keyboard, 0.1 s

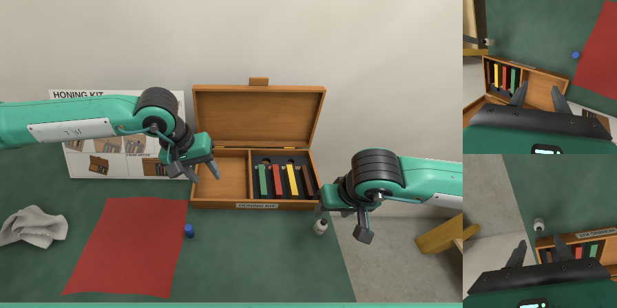R 256 515 254, 1 99 14, -100 1 3, 58. L -64 442 316, 34 94 -1, -94 34 1, 50. Base. Head 0 48. Camera 1436, 0 75 66, 100 0 0

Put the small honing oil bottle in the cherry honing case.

-
